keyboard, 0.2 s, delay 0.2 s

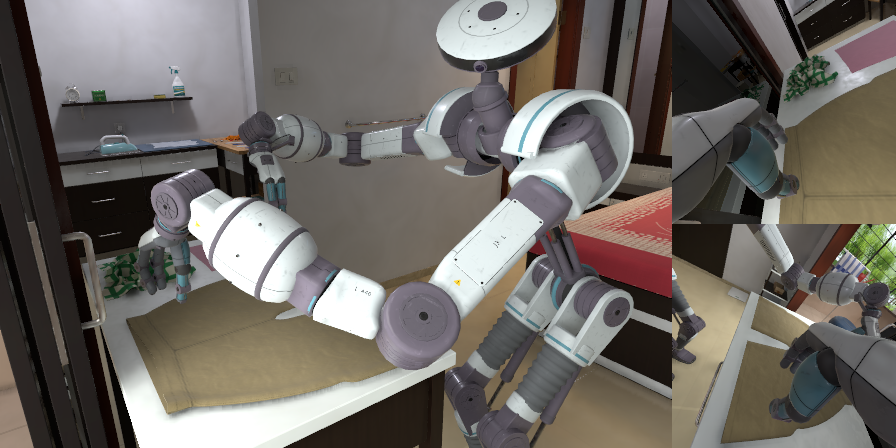R -177 356 1247, 2 100 -4, 26 -5 -96, 57, tips 21 20 153, 30 97 155, 6 98 155. L -357 405 877, -4 100 4, 80 6 -60, 58, tips 22 -19 153, 30 -98 155, 6 -97 155. Base. Camera 1394, -1 30 95, 100 3 0

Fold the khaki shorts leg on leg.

R> a1 f20 w11 q4 x10 thumb -1 -7 1 index 0 3 0 L> a26 f3 w22 k1 e5 l1 x14 index 0 2 0 middle 0 2 0
